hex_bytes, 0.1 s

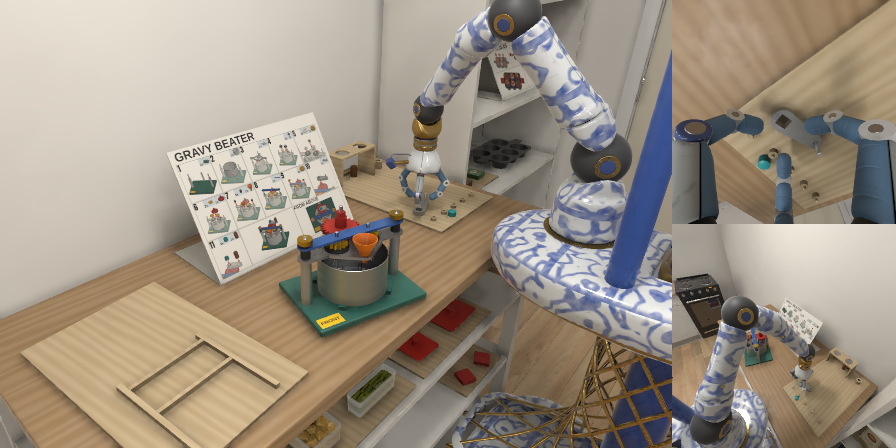R 225 600 1245, 0 100 0, 29 0 96, 49, tips 0 -33 133, 28 16 133, -28 16 133. Base. Camera 1526, 0 47 88, 100 0 0

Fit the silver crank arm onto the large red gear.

80080486F800800800A85800800800800800800800800800800800800
